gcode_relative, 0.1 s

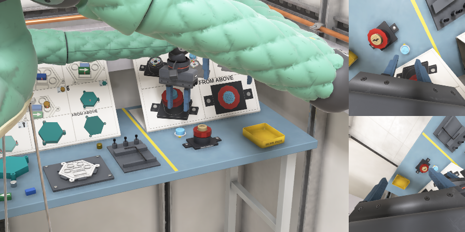R 738 -376 258, 0 0 -100, 0 100 0, 110. L 854 -195 101, -1 1 -100, 10 99 1, 44. Base. Camera -679 -692 798, 86 29 -41, 31 -95 -1

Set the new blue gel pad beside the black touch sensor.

T2 G91 G1 X0.1 Y-0.6 Z-6.9 A-0.1 B0.2 C0.4 S43.9
